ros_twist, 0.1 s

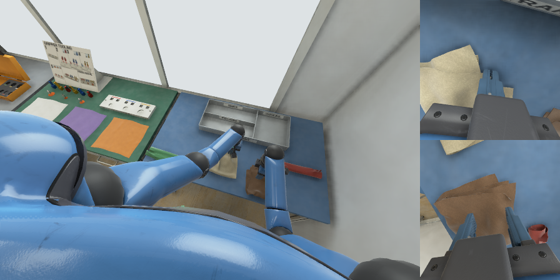R 451 -152 72, 0 0 -100, 100 -3 0, 54. L 555 29 14, 0 5 -100, 4 -100 -5, 3. Base. Camera 93 19 898, 49 15 -86, 29 -96 0

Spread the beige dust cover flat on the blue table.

right_twist: {linear: {x: 0.000, y: 0.000, z: 0.000}, angular: {x: 0.00, y: 0.00, z: 0.00}}
right_gripper: {position: 0.054}
left_twist: {linear: {x: -0.002, y: 0.006, z: 0.007}, angular: {x: 0.00, y: 0.00, z: 0.00}}
left_gripper: {position: 0.001}
cmd_vel: {linear: {x: 0.000, y: 0.000}, angular: {z: 0.00}}
